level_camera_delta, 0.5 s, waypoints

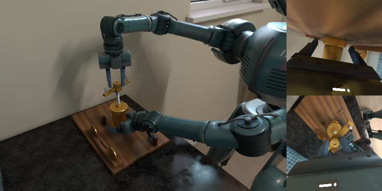R -104 362 678, -1 100 -1, 97 1 26, 38. L -98 550 670, -62 51 59, -69 0 -72, 100. Base. Camera 586, 0 52 85, 100 1 0

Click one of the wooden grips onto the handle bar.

R500500500500499500500 L590395413500501499500 B500500500
